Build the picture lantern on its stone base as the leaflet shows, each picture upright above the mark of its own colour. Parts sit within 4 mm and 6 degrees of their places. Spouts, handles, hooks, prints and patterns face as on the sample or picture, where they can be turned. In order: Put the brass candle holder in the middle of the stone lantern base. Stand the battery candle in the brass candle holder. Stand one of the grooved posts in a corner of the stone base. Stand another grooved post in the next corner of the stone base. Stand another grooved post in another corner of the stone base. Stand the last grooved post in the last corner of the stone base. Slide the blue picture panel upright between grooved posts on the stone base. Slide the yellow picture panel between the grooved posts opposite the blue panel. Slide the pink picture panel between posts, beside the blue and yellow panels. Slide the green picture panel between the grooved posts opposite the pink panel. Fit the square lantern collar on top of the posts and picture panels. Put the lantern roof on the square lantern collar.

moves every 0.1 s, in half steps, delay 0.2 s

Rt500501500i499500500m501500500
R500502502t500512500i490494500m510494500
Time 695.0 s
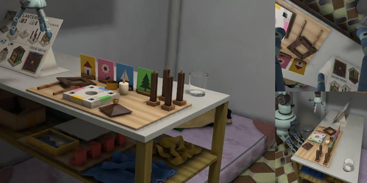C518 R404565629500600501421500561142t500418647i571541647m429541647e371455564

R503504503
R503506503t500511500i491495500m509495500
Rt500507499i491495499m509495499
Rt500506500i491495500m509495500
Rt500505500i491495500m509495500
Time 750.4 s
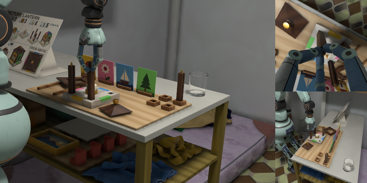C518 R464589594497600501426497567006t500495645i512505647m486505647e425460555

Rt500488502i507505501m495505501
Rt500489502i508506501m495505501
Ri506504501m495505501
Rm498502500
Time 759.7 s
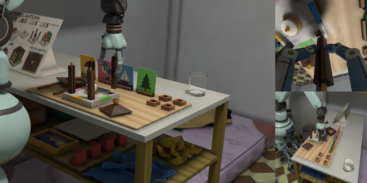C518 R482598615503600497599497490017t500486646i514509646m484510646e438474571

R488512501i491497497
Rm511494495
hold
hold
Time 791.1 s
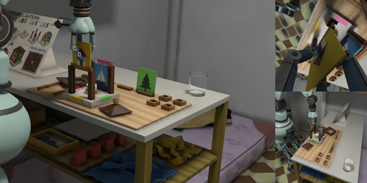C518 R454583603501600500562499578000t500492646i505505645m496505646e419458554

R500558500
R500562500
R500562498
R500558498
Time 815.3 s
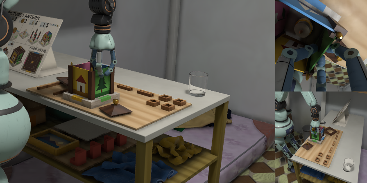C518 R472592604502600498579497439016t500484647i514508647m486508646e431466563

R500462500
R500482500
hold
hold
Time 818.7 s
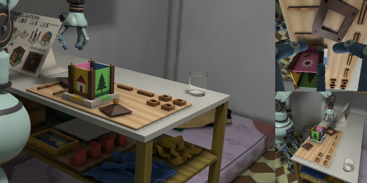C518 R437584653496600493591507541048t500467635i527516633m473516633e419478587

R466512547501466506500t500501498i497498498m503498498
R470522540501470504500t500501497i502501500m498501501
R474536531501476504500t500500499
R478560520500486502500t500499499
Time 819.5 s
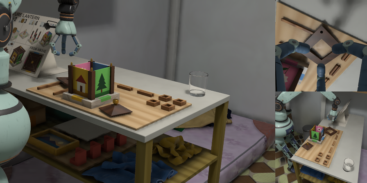C518 R425601667494599491571510570047t500469633i527515632m473516633e416494601

R497546497
R500522498
hold
hold
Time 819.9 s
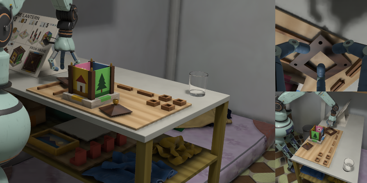C518 R424614667493599492571510570047t500469633i527516632m473516633e417499604

R500502500
R500512498
R499524496
R497532495
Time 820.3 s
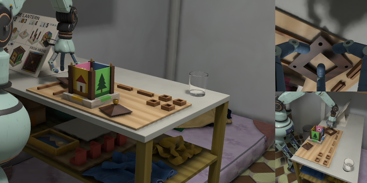C518 R423616666493599492571510570047t500469633i527516632m473516633e417499604

R497536497
R498530499
R500522498
R500512498
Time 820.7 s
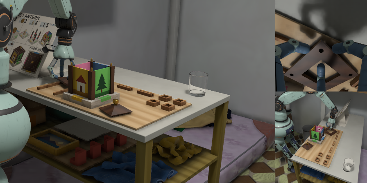C518 R423623666493599492571510570047t500469633i527516632m473516633e417503606

hold
hold
Rt500504500i496498500m504498500
hold
Ri496498500m504497500
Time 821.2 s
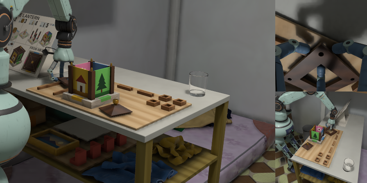C518 R423624665493599492571510570046t500469633i527515632m473516633e417504607

Rt500506500i496498500m504497500
Ri498499500m504497500
Rt500502499i497498499m503499499
Rt500505496i492495495m508495495
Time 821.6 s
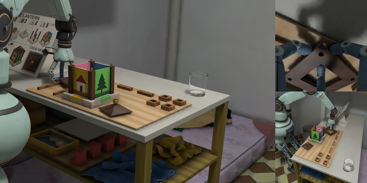C518 R423624665493599492571510570037t500474633i523514633m477513633e417504607

Rt500508494i487492492m513492491
Rt500510495i486492492m514492491
Ri487493493
hold
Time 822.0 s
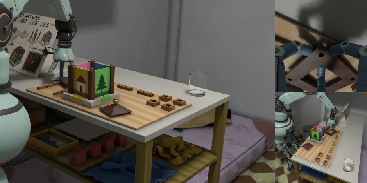C518 R423624665493599492571510570035t500475632i522512631m478513632e417504607

Rt500508496
hold
R501490498
R503472493
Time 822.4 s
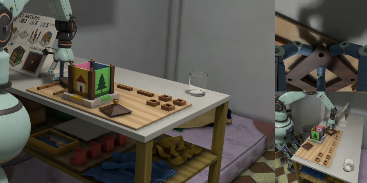C518 R423624665493599492571510570034t500475632i522512631m478513632e417504607

R505450486502496500500
R509428477501492498500
R513414468503488497500
R514406464503486497500
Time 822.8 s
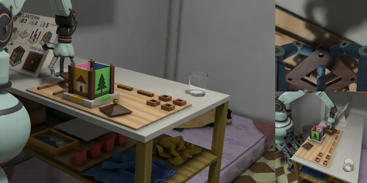C518 R424614662494600493569509572034t500475632i522512631m478513632e417495602

R515404459501486498500
R517406457501486498500
R519418448501486498500
R526430434501486498500
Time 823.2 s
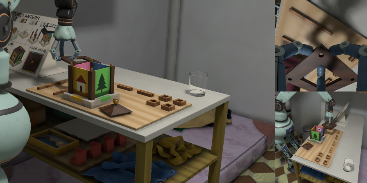C518 R428594654496600496561506579034t500475632i522513631m478513632e417479589

R531450421501484498500
R535472412501484498500
R537492405501486498500
R537504405501486498500
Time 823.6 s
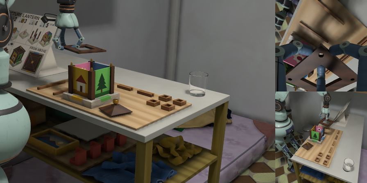C518 R434583637498600498551503586034t500475632i522513631m478513632e417466573

R534510408501486498500
R533514412501488496500
R527518430501490496500
R518522455500494498500
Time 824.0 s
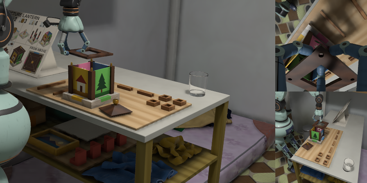C518 R442585617500600500542500591034t500475632i522513631m478513632e418460562

R509518477
R503508493
hold
R500500500
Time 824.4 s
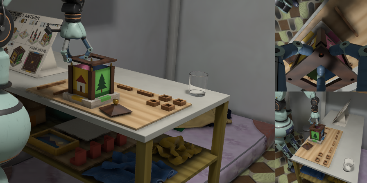C518 R445589611501600500540499592034t500475632i522513631m478513632e419460560

hold
R500502500500500498500i488495494
R500508500501498496500
R500512500
R500512500
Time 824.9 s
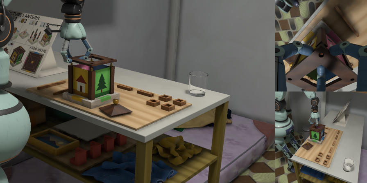C518 R445589611502600500539499592034t500475632i521513631m478513632e419460561

R500512500
R500512500
R500508500
hold
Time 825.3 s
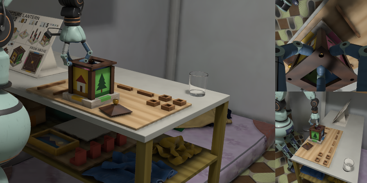C518 R445592611503600500539498592034t500475631i521513631m478513632e419461562

R500506500
hold
hold
R500506500
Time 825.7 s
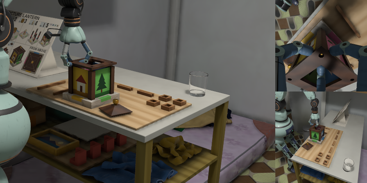C518 R445593611503600500539498592034t500475631i521513631m478513632e420461563

R500510500499500504500
R500512500
R500508500499500504500
R500504498500500500500
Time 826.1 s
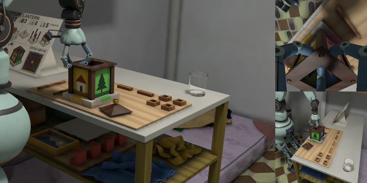C518 R445594611501600500539500592034t500475631i522513631m478513631e421462564

R500502500501500496500t500506498i491495496m510495496
R498502500501500496500t500502499i496498499m503498499
Rt500499500i500501500m499500500
Rt500497500i502502500m498501500
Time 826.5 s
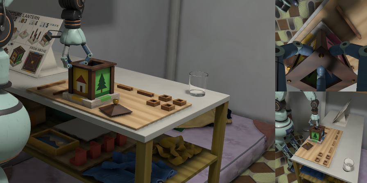C518 R445594611503600501539498592035t500475632i522513632m477513632e420462564

Rt500496500i503502500m497501500
Rm498501500
Ri502501500
hold
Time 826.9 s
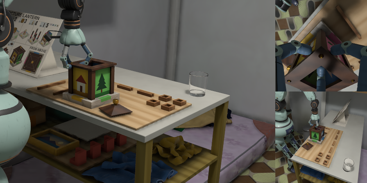C518 R444594611503600500539499592042t500471632i524515632m475515632e420462564

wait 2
R500480500
R502458500t500498501i504502504m496502505
R508452500500498500500t500493509i511506513m489507513
R515458501500494500500t500481514i517509514m484510514
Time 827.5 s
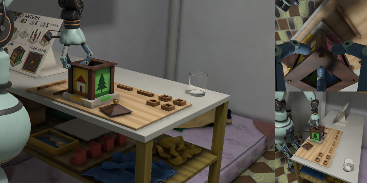C518 R445591611503600500539499592043t500470632i525515632m474515632e419460561

R525474502498490500500m487508510
R533492502498486500500
R536500506499484502500t500496502
R536502504499484502500m499500500
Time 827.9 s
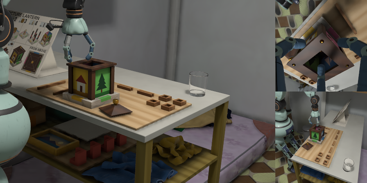C518 R449584611502600500534499594079t500453645i541524646m458524646e419459558

R536502504500484502500t500498500
R536502504500486502500
R534502504500486502500
R532500505500486500500
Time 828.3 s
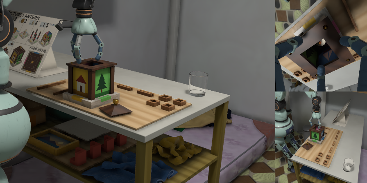C518 R456584612500600500522500598083t500451646i543525646m457525646e423461561

R519500502
hold
R500500500500500500500
hold
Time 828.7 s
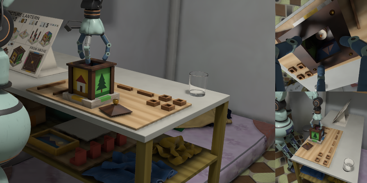C518 R462584613500600500515500599083t500450646i543525646m457525646e425462562

hold
R498508500
R498516500
R500518500
R500516500
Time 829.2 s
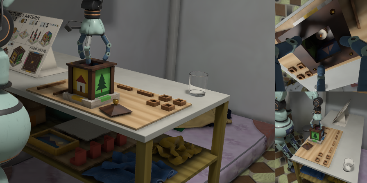C518 R461586613500600500515500599083t500450646i543525646m457525646e425463562

R498518499m499501501
R498522499
R500528498i501500501
R500532498m500502501
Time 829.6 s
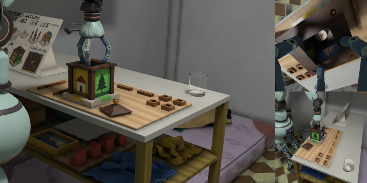C518 R462587613501600500515500599083t500450646i542525646m457524646e426463563

R500534498m500503502
Ri502501502
Rt500501501m499503502
hold
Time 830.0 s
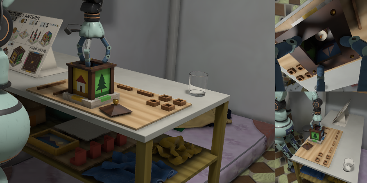C518 R462587613500600501515499599083t500450646i543525645m457524646e426463563

Rm499504502
R498526500
R500502500t500500502i502500503
R502478500m499504502
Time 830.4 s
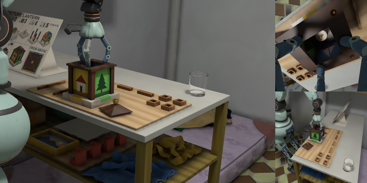C518 R462587613500600501515499599083t500450646i543525646m457524646e426463563

R503458497t500499500
R511454485t500508497i493496498m506495499
R531468458t500511493i492496497m507494497
R552480434t500512492i491495494m508493496
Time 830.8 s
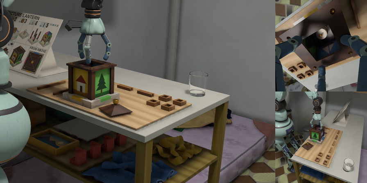C518 R462581612500600500515500599086t500450648i545525648m456528648e423461559

R562492422t500511490i489494488m510493489
R565504417500498500500t500512490i489494487m511493487
R563524418t500509493i490495490m510494489
R557546427t500505497i492495496m509495495
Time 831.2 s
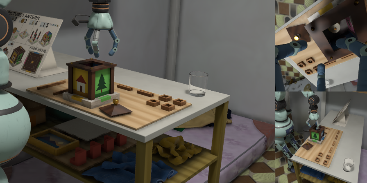C518 R474578598500600501515499599056t500465637i532518639m468519641e425459552

R546572440i497498499m503498499
R533588457t500501500i496498500m504498500
R521596475t500500501i498499499m502499499
R509590488i490494495m510494495
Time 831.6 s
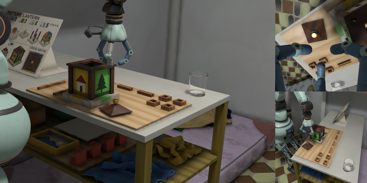C518 R485589583499600501514499599038t500472633i523513633m477514633e437464554

R501570496t500503500i499499500m501499500
R500546498t500503499
R500522500
hold
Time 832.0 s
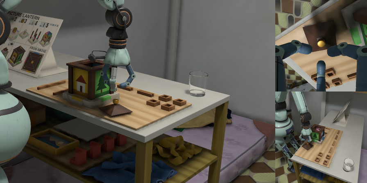C518 R487607581500600500514500599029t500474633i518510631m482511631e446472559

hold
R500510502
R500524502500498500500
R500534502
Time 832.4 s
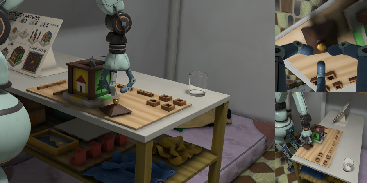C518 R487608581500600500514500599033t500475633i521512632m479512633e447473559

R500536502t500505500i496498500m504498500
R500530502
R498522500i496498500m505497500
R498512499t500504500i496498500m505497500
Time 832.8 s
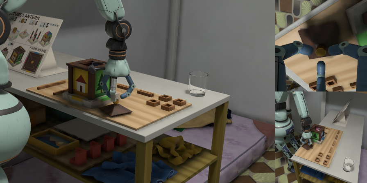C518 R487616581500600500513500599029t500477633i520511633m480511633e451477562

R500504498i496498500m504497500
Rt500503500i496497500m505497500
Rt500499500i496497500m501500500
Rt500500499i499500499m501499499
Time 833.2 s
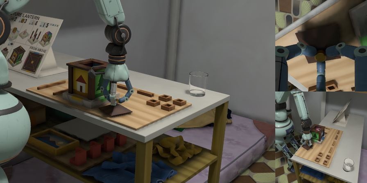C518 R487618581500600500513500599019t500482633i515509633m485509633e452478562

Rt500504497i495497496m506497496
R500498500t500508495i491495493m510494492
R500480500m510494493
R500456500
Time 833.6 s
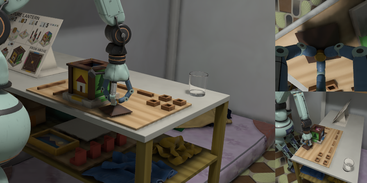C518 R487618581500600500513500599017t500482632i514508632m486508633e452478562

R500428500t500506497
R498406500t500507497i491495494m509494494
R497396505500498500500t500508496i490495493m511493493
R493392512500496500500t500509495i488494492m512493492
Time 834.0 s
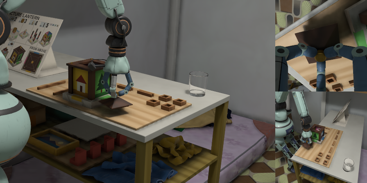C518 R487606581500600500513500599015t500483632i513507632m487507632e443469557

R483398523498492500500m512492491
R473402535498486500500i488493492
R460418550500482502500
R449438563500482502500
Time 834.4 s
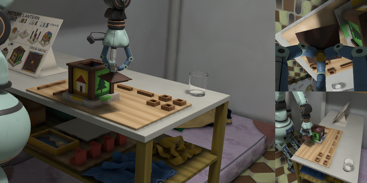C518 R484583585501600500509500600015t500483632i513507631m487507632e429460551

R442466575498482500500
R437492582500482500500
R437514582500484502500
R443528573500486502500
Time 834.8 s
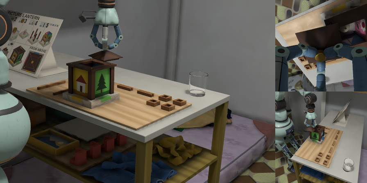C518 R473572599501600499495501600015t500483632i513507632m487507632e422458552

R460534550500490502500
R480534527
R492522510
hold
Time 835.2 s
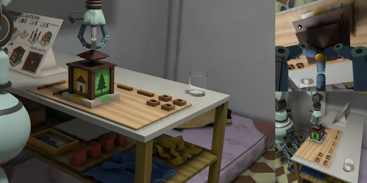C518 R462578612500600499486501599015t500483632i513507632m487507632e423461559

hold
hold
R502504501500500498500
R502510501
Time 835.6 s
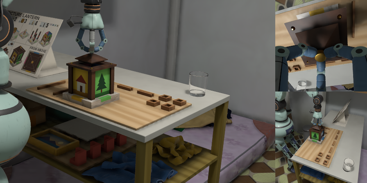C518 R461580613500600499486501599015t500483632i513507632m487507632e423461560

R500512500
R500510500
R500510500
R500510500
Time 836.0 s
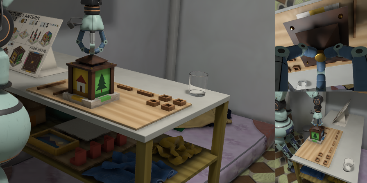C518 R462582613501600499486501599015t500483632i513507632m487507632e424462561

hold
hold
hold
R500504500
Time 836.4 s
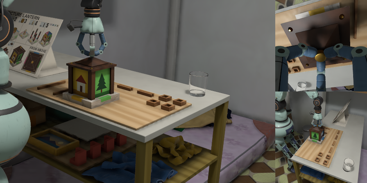C518 R462583613501600499486501599015t500483632i513507632m487507632e424462561

R500508500
R500510498
R500510498
R500504498
